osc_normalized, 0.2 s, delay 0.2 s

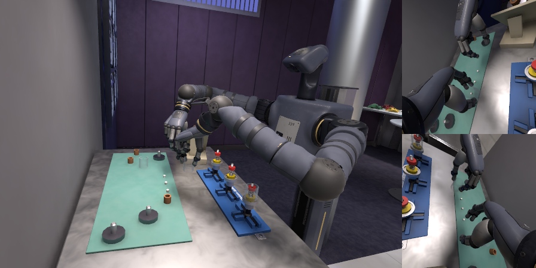R 542 -101 980, -1 0 -100, 61 79 -1, 44, tips 15 17 125, 23 76 126, 6 77 125, -10 40 66, -22 39 60. L 544 51 979, 1 0 -100, -61 79 -1, 29, tips 15 -25 124, 24 -68 126, 6 -68 125, -10 -41 57, -22 -41 52. Base. Camera 777 749 1281, -35 -90 -27, -94 34 8

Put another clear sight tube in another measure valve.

[0.237, -0.131, -0.083, 0.000, 0.000, 0.000, 0.07, 0.000, 0.000, 0.000, 0.000, 0.000, 0.000, 0.000, 0.000, 0.000, 0.000, 0.000, 0.000, 0.000, 0.000, 0.000, -0.250, 0.101, 0.091, 0.000, 0.000, 0.000, 0.71, 0.000, 0.000, 0.000, 0.000, 0.000, 0.000, 0.000, 0.000, 0.000, -0.003, -0.007, -0.006, 0.000, 0.000, 0.000, 0.000, 0.000, 0.000]
